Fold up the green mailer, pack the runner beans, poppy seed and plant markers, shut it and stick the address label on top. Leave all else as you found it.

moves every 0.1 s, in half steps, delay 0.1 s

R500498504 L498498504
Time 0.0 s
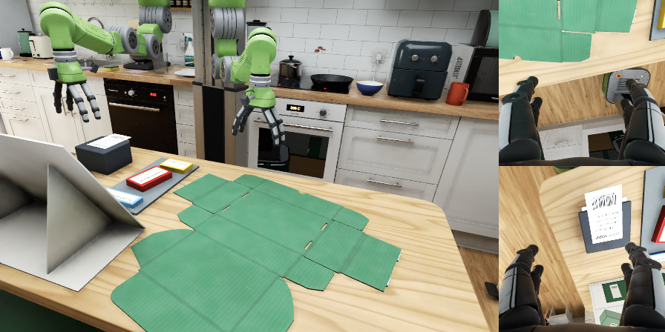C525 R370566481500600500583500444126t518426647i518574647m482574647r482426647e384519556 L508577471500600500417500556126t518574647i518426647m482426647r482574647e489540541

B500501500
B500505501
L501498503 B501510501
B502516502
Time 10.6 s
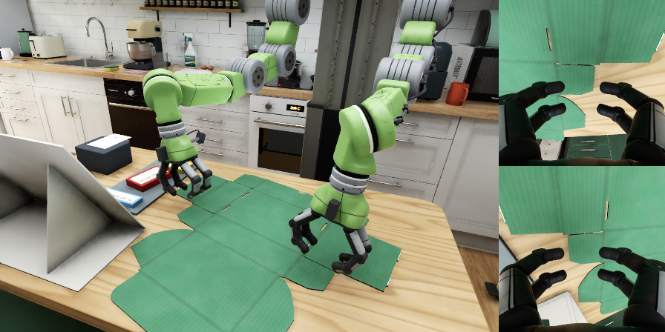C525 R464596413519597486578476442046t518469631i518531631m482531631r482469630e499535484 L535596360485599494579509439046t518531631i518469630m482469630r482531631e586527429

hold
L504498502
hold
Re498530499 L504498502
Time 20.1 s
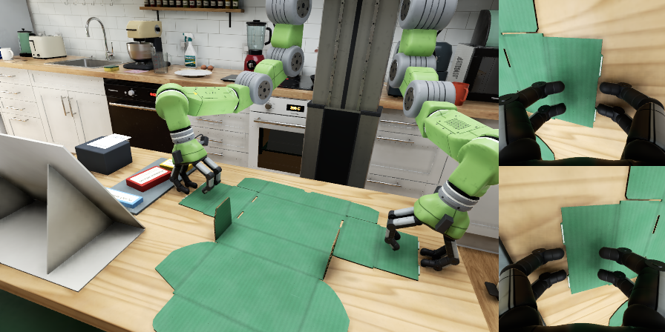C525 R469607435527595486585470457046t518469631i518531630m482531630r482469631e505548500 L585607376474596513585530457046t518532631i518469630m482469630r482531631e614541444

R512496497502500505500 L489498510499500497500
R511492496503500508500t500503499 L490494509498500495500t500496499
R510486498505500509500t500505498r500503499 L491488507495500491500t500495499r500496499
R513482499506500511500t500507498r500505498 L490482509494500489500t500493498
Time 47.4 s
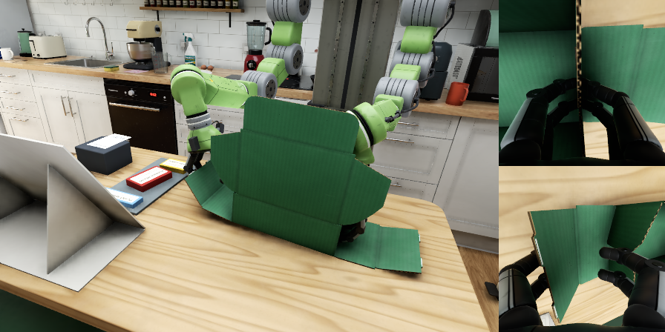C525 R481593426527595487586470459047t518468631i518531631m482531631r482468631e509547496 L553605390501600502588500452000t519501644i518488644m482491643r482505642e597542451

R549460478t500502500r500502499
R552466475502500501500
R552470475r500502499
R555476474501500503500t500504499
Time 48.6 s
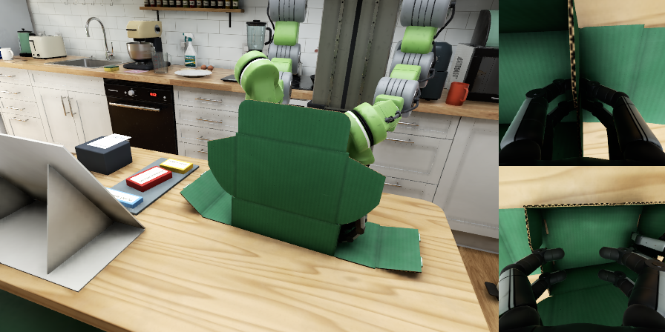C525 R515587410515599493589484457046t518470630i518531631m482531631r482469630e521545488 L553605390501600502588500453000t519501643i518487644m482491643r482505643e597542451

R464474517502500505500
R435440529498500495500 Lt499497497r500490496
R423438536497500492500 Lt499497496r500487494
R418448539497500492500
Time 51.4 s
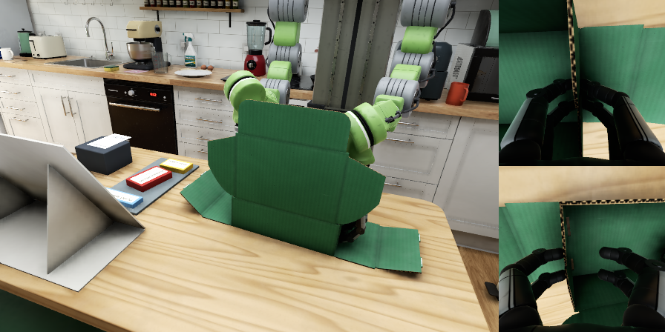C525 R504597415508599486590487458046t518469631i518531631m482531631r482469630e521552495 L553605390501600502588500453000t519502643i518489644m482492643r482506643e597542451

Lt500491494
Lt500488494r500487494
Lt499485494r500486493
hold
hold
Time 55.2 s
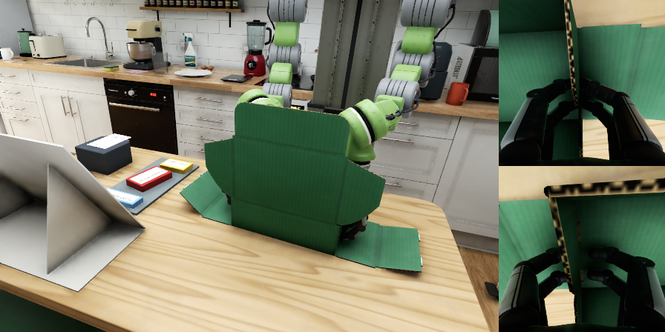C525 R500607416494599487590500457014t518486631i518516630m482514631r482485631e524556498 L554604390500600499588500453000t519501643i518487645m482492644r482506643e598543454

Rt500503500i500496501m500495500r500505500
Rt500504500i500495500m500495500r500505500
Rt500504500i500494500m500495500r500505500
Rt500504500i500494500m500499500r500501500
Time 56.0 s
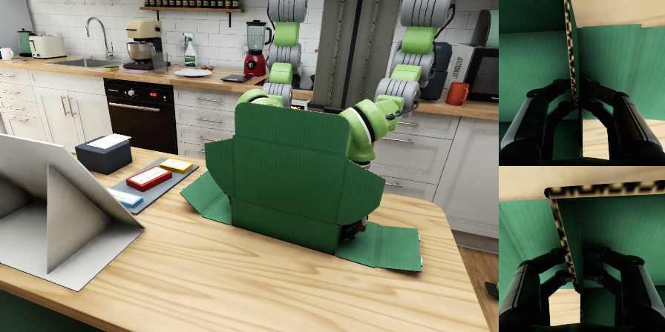C525 R500607416494599487590500457000t518491630i518507631m482507631r482492631e524556498 L554604390500600499588500453000t519501643i518487645m482492644r482506643e598543454

R501498503
R501498503
R499498502
R499498502
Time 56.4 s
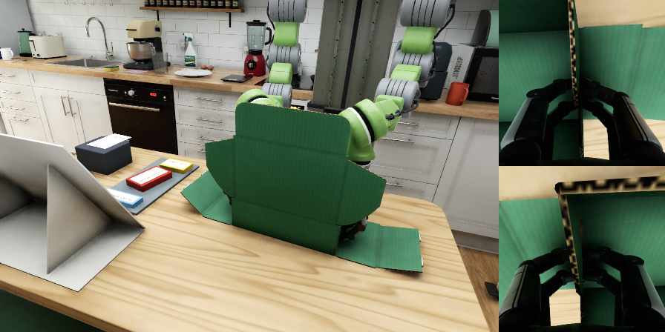C525 R500607417494599487590500457000t518492630i518507630m482507630r482492630e524556499 L554604390500600499588500452000t519501643i518488645m482492644r482506643e598543454

R499498502
R497498503
hold
hold
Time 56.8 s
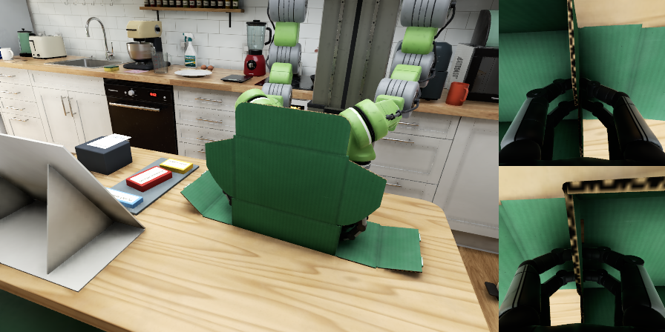C525 R500607417494599487591500458000t518493630i518507630m482507630r482493630e524556499 L554604390500600500588500453000t519501643i518487645m482492644r482506643e598543454

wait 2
Rt500508495i500487492m500486491r500514491
Rt500499500i500499500m500499500r500501500
Ri500501500m500501500r500499500
Rt500498500i500502500m500502500r500498500
Rt500498499i500502499r500498499
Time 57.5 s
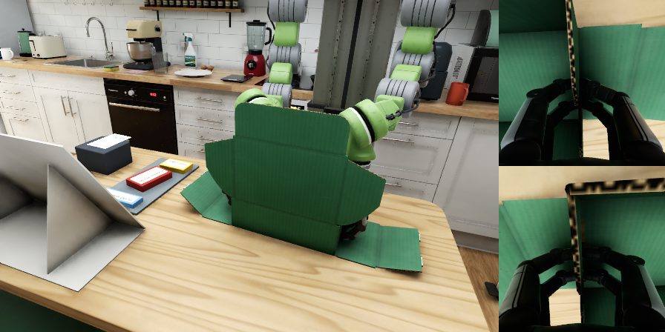C525 R499607417494599487590500457001t518491630i518508631m482508631r482491631e524556499 L554604390500600500588500452000t519501643i518487645m482492644r482506643e598543454

Rt500498500i500502500m500502500r500498500
Rt500492500i500509500m500509500r500492500
Rt500487502i500514500m500514500r500487500
Rt500484501i500518500m500518500r500483500
Rt500487500i500515500m500515500r500485500
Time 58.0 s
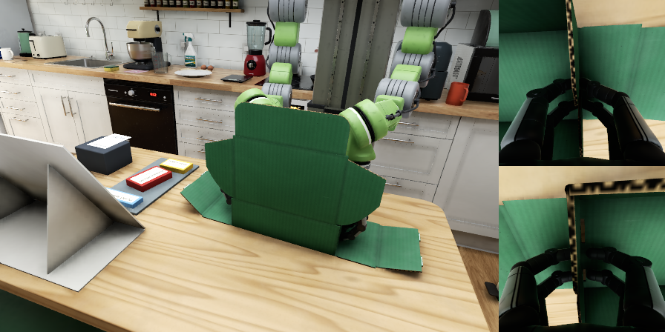C525 R499607417494599487590500457018t518482630i518516630m482516631r482484631e524556499 L554604390500600499588500452000t519501643i518487645m482492644r482506643e598543454

Rr500491500
hold
hold
hold
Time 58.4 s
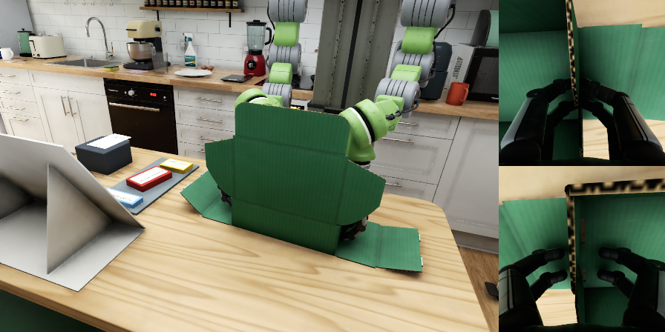C525 R499607417494599487590500457045t518469630i518530630m482531631r482470631e524556499 L554604390500600499588500452000t519501643i518487645m482492644r482506643e598543454

R500480500503500497500
R500446500511498494500
R496422500516498494500
R490418502516498494500
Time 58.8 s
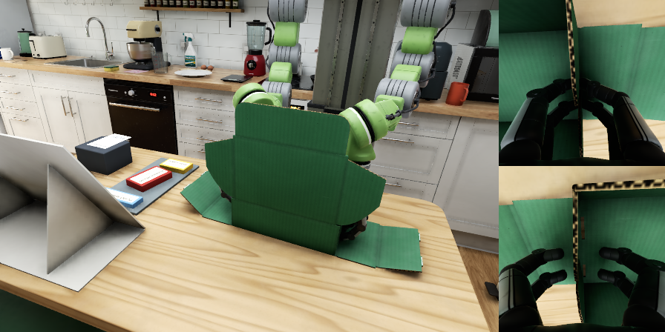C525 R499602417496600491591500458046t518469630i518531630m482531631r482469631e522553496 L554604390500600499588500452000t519501643i518487645m482492644r482506643e598543454

R474428509513498495500
R452446521
R451464522
R474484515 L499502502
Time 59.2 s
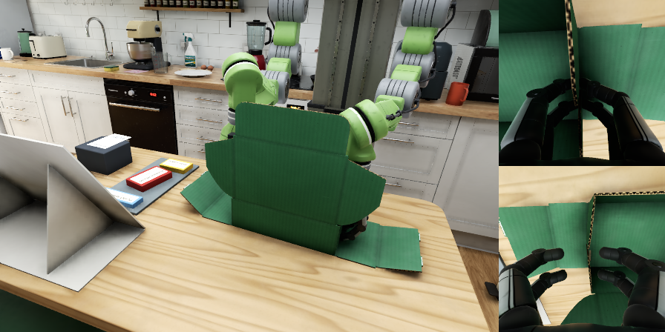C525 R493587419499600499591500459046t518469630i518531630m482531631r482469631e518544490 L554604390500600500588500452000t519501643i518487645m482492644r482506643e598543454

hold
hold
hold
hold
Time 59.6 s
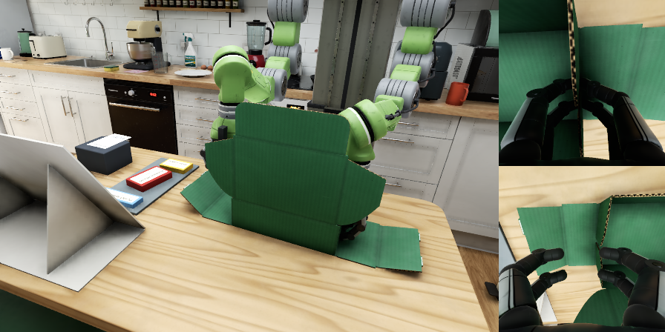C525 R490585421500600499591500459046t518469630i518531630m482531631r482469631e517543491 L554604390500600499588500453000t519501643i518487645m482492644r482506643e598543454

hold
R469510517496500489500 L501504503497500501500
R436520533493500482500 L501506503
R422524540492500479500 L499508502497500501500
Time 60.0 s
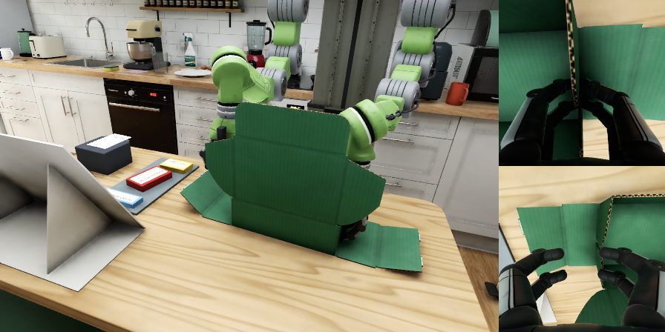C525 R488586422503600499591497459046t518469630i518531630m482531631r482469631e516543491 L554604390500600499588500452000t519501643i518487645m482492644r482506643e599543454

R424526539491502481500 L499510502495500502500
R436538533491502481500 L501510503
R457550525491500481500 L502510501t499497498r500492497
R494554504492500483500 Lt498496497r500487495
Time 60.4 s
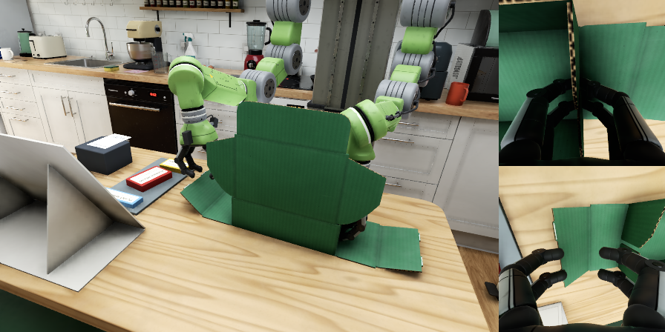C525 R472593430518598492589480459046t518469630i518531630m482531631r482469631e506546495 L553605390498600496588500452000t519501643i518488645m482492644r482506643e599544456

R530548487492500488500 Lt498494496r500487494
R548510479 Lt498491495r500485492
R553466479498502499500 Lt499488494i500511496
R556438476 Lt500486493
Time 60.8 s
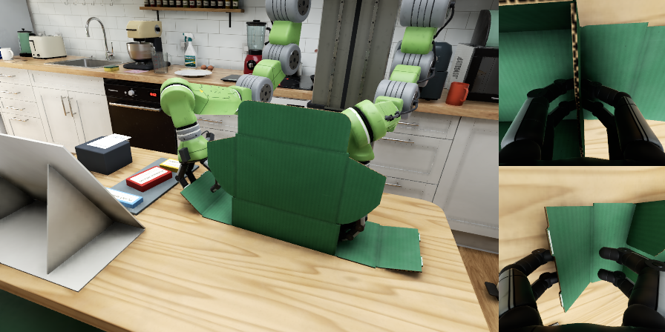C525 R476601428528595487587469460046t518469630i518531630m482531631r482469631e506550496 L553605390498600496588500453000t518503643i518489644m482492644r482506643e599544456

R559430475501500503500
R554444476503498503500
R549462478
R548472479502500501500
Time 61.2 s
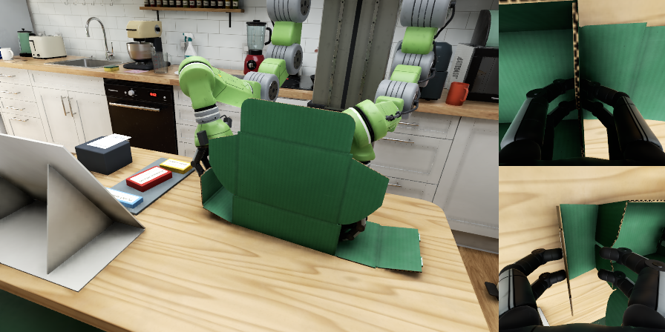C525 R487588423526596487587471460047t518468631i518531630m482531631r482469631e511547494 L553605390498600496588500453000t518501643i518488644m482492644r482506643e599544455

R548476479
R551482478501500503500t500502500
R553490477
R554496476
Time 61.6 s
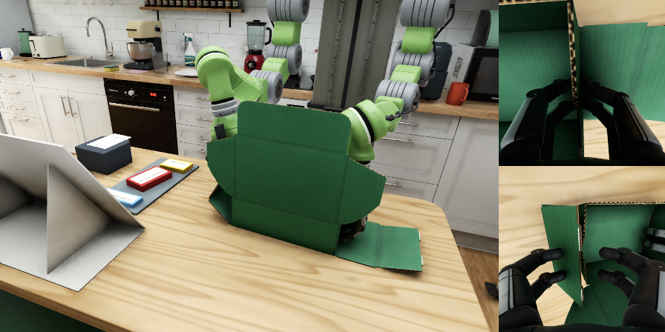C525 R497583418524596488587473460047t518468631i518531630m482531631r482469631e514545492 L553605390498600496588500453000t518501643i518488644m482492644r482506643e599544455

R556500476501500503500
R563514471502500505500
R568530469504500511500t500501500
R550540480507500518500
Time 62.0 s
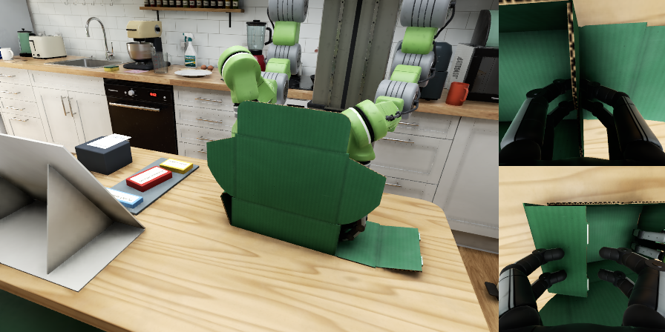C525 R510584412522597490588476459045t518470631i518531630m482531631r482469630e519546489 L553605390498600496588500453000t518501643i518488644m482492644r482506643e599544455

R520538494509500524500
R480496511
R445452526499500497500 L502510501498500499500
R423438536495500491500t500499500
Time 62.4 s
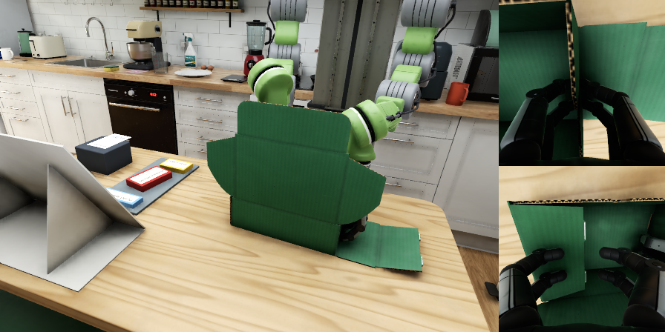C525 R514588410508600496590491458045t518470630i518531630m482531631r482470630e523546486 L554605390498600496588500453000t518501643i518487644m482492644r482506643e599544455

R415442540497500492500
R410456542497500492500
R405468544497500492500
R403486543497500492500
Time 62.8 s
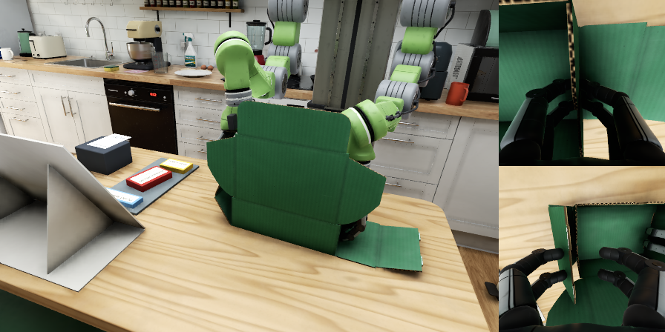C525 R497577419514599493590484459046t518469630i518531630m482531631r482469630e516541490 L554605390498600496588500453000t518501643i518487644m482492644r482506643e599544456

R402500545497500492500
R405516544498500490500
R413526541497500492500
R448520525498500495500
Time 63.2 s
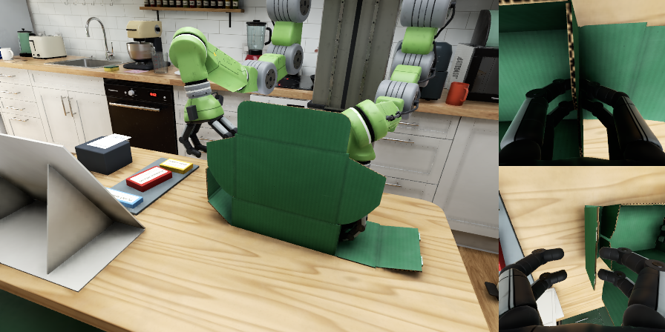C525 R476576428521597490588476459046t518469630i518531630m482531631r482469631e506538494 L554605390498600496588500453000t518501643i518487644m482492644r482506643e599544456

R485506509
hold
hold
hold
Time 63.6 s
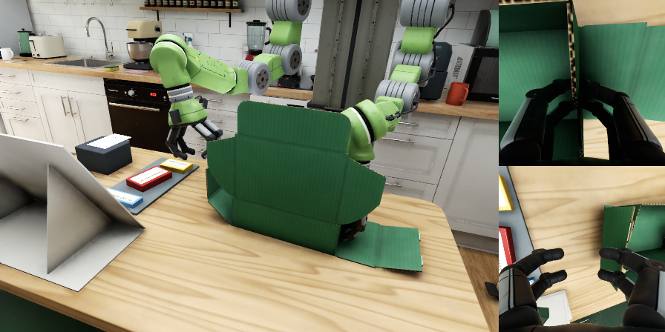C525 R469579431524596489588473460046t518469630i518531630m482531631r482469631e503539495 L553605390498600496588500453000t518501643i518487644m482492644r482506643e600544456

hold
hold
R501500498
hold
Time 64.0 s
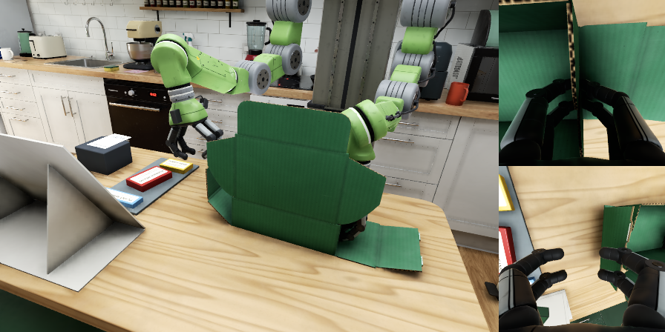C525 R469579431524597489588474460046t518469630i518531630m482531631r482469631e503539495 L553605390498600496588500453000t518501643i518487644m482492644r482506643e599544456

hold
R502498501
hold
R511520496496500494500
R525560487492500483500
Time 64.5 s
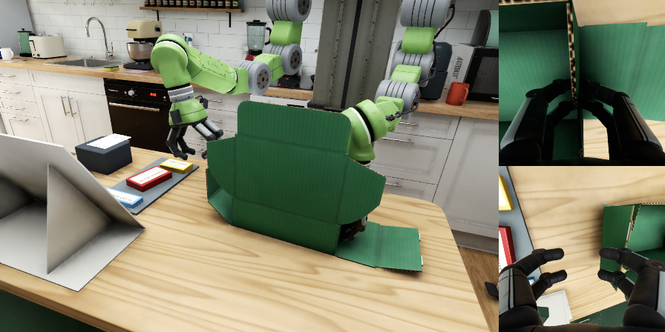C525 R469579431524596489588473460046t518469630i518531630m482531631r482469631e503539495 L554605390498600496588500453000t518501643i518487644m482492644r482506643e599544456

R541572481491500474500
R556552476491502470500
R564526473493502466500
R568504473492502464500
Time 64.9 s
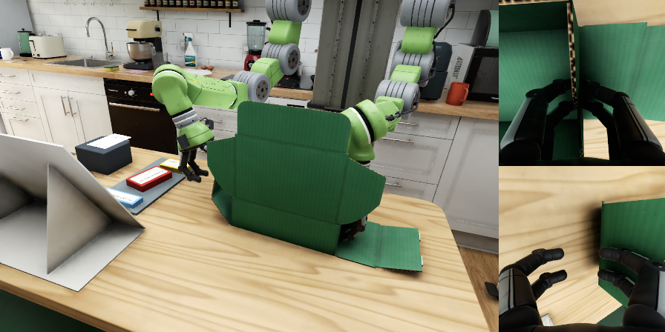C525 R480592426543589483580454461046t518469630i518531630m482531631r482469631e503547495 L553605390498600496588500453000t518501643i518487644m482492644r482506643e600544456

R576498470494502473500
R586504463
R577508468502500505500
R553508477504498521500
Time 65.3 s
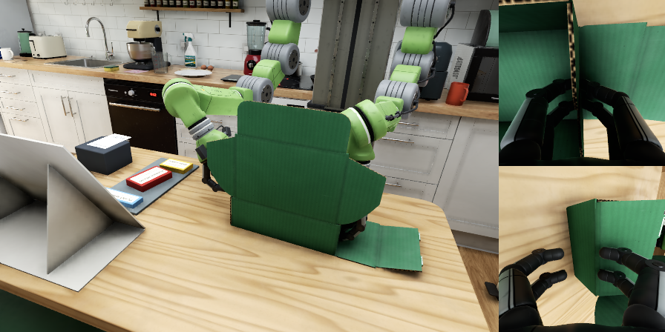C525 R496592419555581480572442462045t518469630i518530630m482529628r482469631e506550493 L553605390498600496588500453000t518501643i518487644m482492644r482506643e600544456

R539510484505498533500i500502502
R533514488506498537500m500510506
R526518490507500538500m500511507
R514514493506500537500m500506504
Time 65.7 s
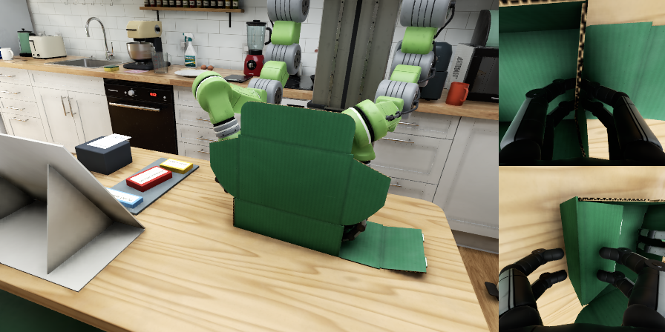C525 R503594415534592483584462461046t518469630i518531631m482531630r482469631e514552493 L554605390498600496588500453000t518501643i518487644m482492644r482506643e599544456

R506512496503500534500m500501500
R502514501501502527500m500498499
R501514503501502522500m500497498
R500512500502502520500m500498499
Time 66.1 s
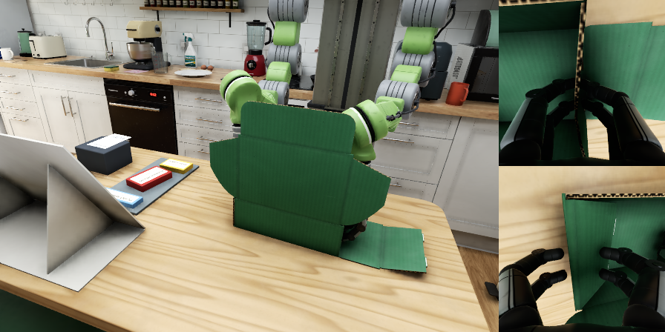C525 R504597414513598486590483460047t518469630i518531631m482533631r482469631e520553494 L554605390498600496588500453000t518501643i518487644m482492644r482506643e599544456

R500510500502500516500
Ri500499500
hold
hold
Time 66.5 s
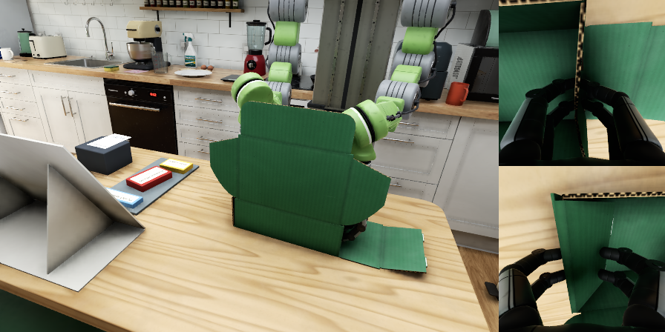C525 R504598414504599487591491459047t518469630i518532631m482531631r482469631e522554495 L554605390498600496588500453000t518501643i518487644m482492644r482506643e599544456

R498514504500502511500t500504500i500499500m500494500r500506500
R498526504500502520500t500510500i500499500m500489500r500511500
R499530502500502515500t500506500m500490500r500505500
R495528502t500503500m500501500r500505500
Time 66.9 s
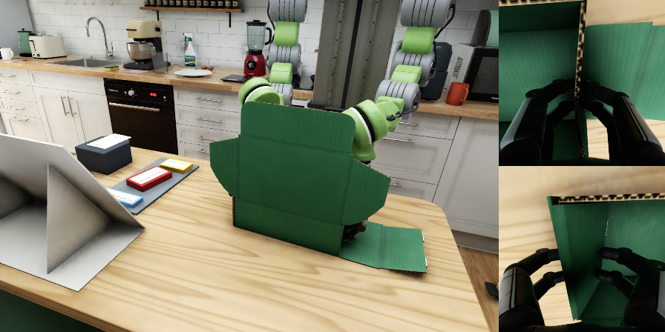C525 R503602415495599487591499458040t518475631i518531630m482525631r482476631e524555496 L554605390498600496588500453000t518501643i518487644m482492644r482506643e599544456

R494524504t500501500i500501500m500505500r500499500 L500504500503502497500
R491518505r500499500 L500500500506502496500
R491514505t500502500 L499500502503500497500
R493508506t500498500i500499500m500499500r500501500 L499500502t501499498r500492496
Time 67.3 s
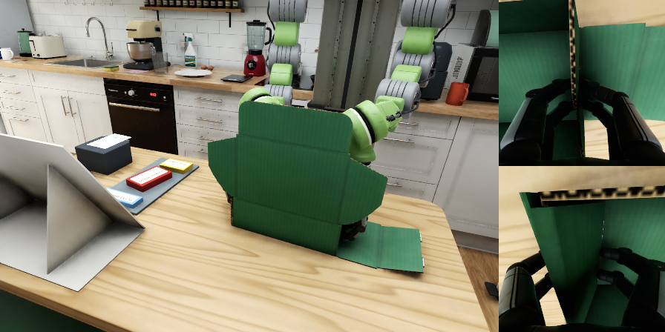C525 R502607415494599487591500458039t518477631i518532630m482529631r482476631e524557497 L554605390500600499588500452000t518500643i518486645m482492644r482506643e599543454

R496502505500500500500t500504497i500488496m500488496r500512495 L499500502500500500500t501498497r500487494
R496500505t500511494i500478491m500478490r500521489 Lt502496497r500486493
Rt500516491i500474486m500473485r500525484 L502500501t501492495i500510496r500485492
Rt500512494i500480490m500479488r500522487 Lt500488495
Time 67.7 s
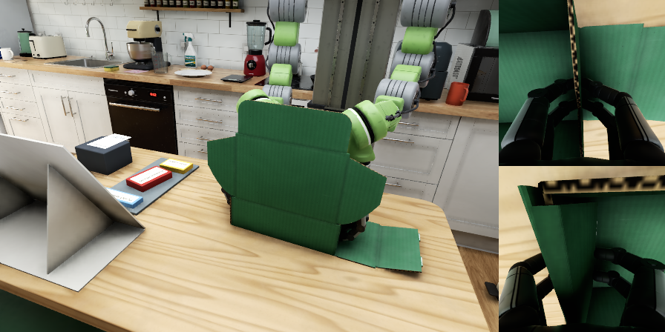C525 R501607416494599487591500458023t518482627i518522627m482521628r482483628e524557498 L553605390500600499588500452000t519504643i518490644m482492644r482506643e598543454

Rt500507497i500486494m500484492r500517490 Lt499485494m500513494
Rt500505500i500492499m500489497r500514495
Rt500502502i500497502m500494500r500509498
Rt500500502i500500502m500497500r500506499
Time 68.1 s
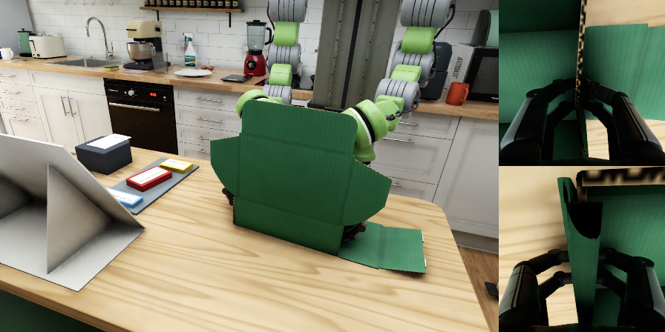C525 R500607416494599487591500458006t518490625i518512625m482512626r482490626e524557498 L554604390500600499588500452000t519500644i518487645m482492644r482506643e598543454

Rt500505498i500493496m500490494r500514492
Rt500508494i500487491m500485489r500518487
hold
R502498501
R499498502t500507495
hold
R498498504
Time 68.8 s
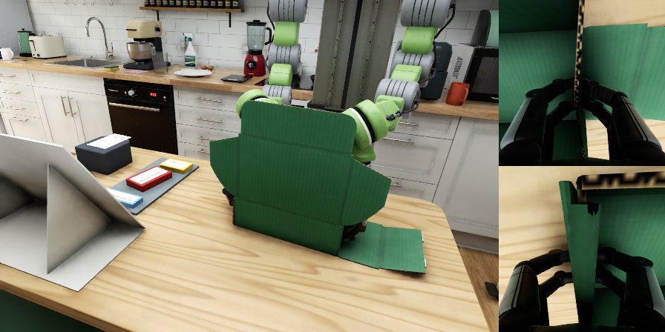C525 R500607416494599487591500458006t518490626i518512625m482512626r482491627e524557498 L554604390500600499588500452000t519500644i518486645m482492644r482506643e598543454

R497498503
hold
hold
hold
hold
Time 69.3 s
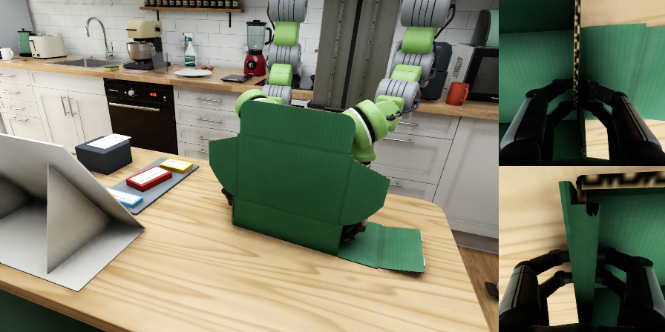C525 R500607416494599487591500458006t518490626i518512625m482512626r482491627e523557498 L554604390500600499588500452000t519500644i518486645m482492644r482506643e598543454

hold
R500498504
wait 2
R504498500t500506497i500489493m500486491r500516489
R507498499t500503498i500495497m500494496r500507496
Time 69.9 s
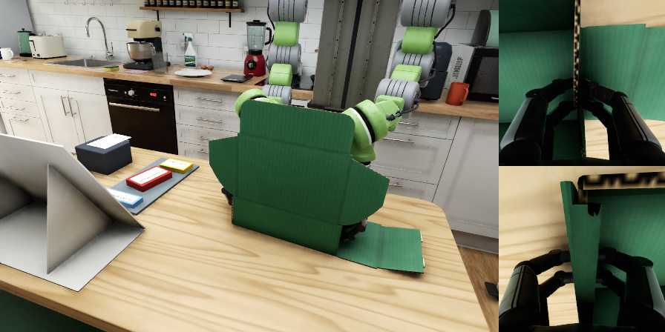C525 R500607416494599487591500458006t518490626i518512625m482512626r482491627e523557498 L554604390500600499588500452000t519500644i518486645m482492644r482506643e598543454

Rt500499500i500500501m500500501r500501500
R504498500i500501500m500501500r500499500
Rt500498500i500502500m500502500r500498500
Rt500498500i500503500m500503500r500498500
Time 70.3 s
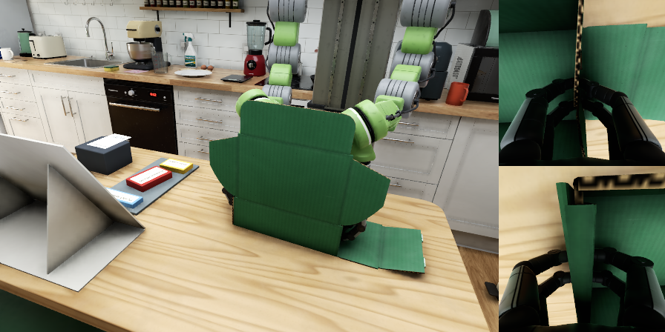C525 R500607416494599487591500458008t518489627i518513626m482513627r482489628e524557498 L554604390500600499588500452000t519500644i518486645m482492644r482506643e598543454

Rt500496500i500504500m500504500r500497500
Rt501498504i500503505m500502504r500496503
Rt501498504i500500505m500499504
hold
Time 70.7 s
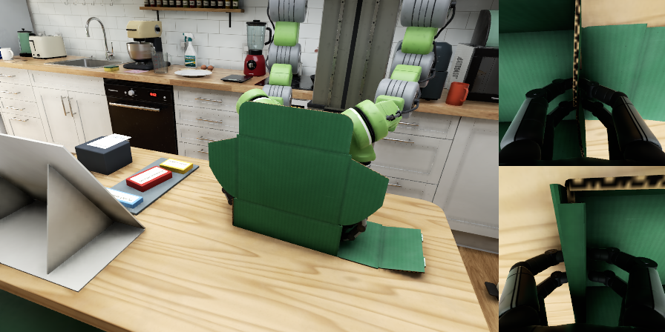C525 R501607416494599487591500458016t518485629i518517629m482516629r482485629e524557498 L554604390500600499588500452000t519500644i518486645m482492644r482506643e598543454

Ri500496501m500496501
Ri500495500m500495500
Ri500494500m500494500
Ri500494500m500494500
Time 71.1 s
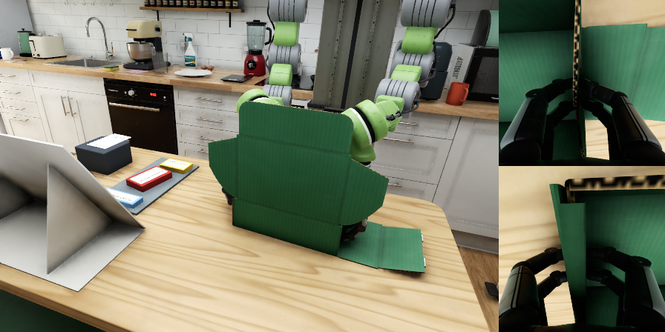C525 R501607416494599487591500458012t519484631i518512631m482512631r482484631e524557498 L554604390500600499588500452000t519500644i518486645m482492644r482506643e598543454

Ri500494500m500500499
Ri500494499m500501499
Rt500506497i500492495m500491495r500508496
Rt500512493i500484488m500481489r500518490
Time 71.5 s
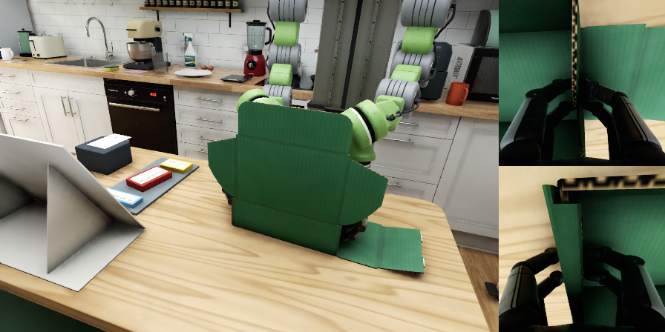C525 R501607416494599487591500458007t519484631i518507631m482510630r482484631e524557498 L554604390500600499588500452000t519500644i518486645m482492644r482506643e598543454

Rt499517489i500477480m500475482r500525483
Ri500477480
hold
R499498502
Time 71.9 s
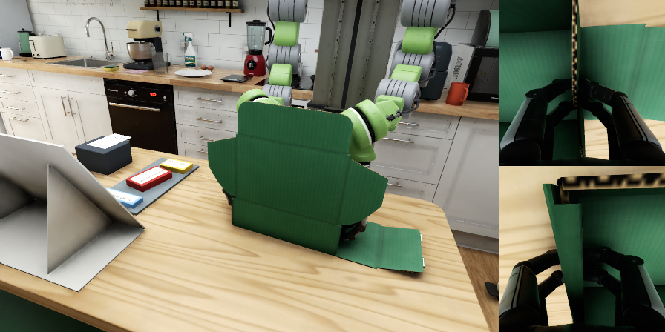C525 R501607416494599487591500458004t517487630i518507630m482507629r482486629e524557498 L554604390500600499588500452000t519500644i518486645m482492644r482506643e598543454

R497498503t501516489
R496498505
hold
R497500503
hold
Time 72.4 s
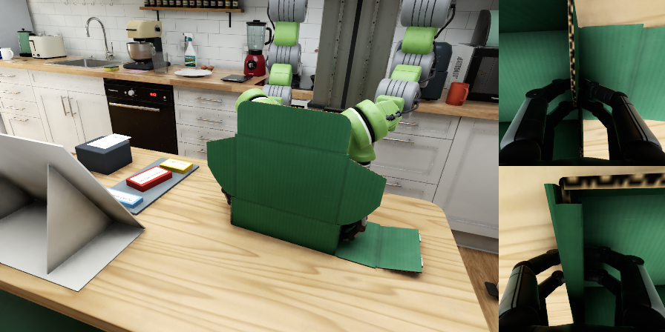C525 R500607416494599487591500458004t518487630i518507630m482507629r482487629e524557498 L554604390500600499588500452000t519500644i518486645m482492644r482506643e598543454

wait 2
Rt501510494i500484489m500484490r500515491
Rt500502499i500497499m500497499r500503499
Rt500499500i500501500m500501500r500499500
Rt500498500
Rt500498500i500502500m500502500r500498500
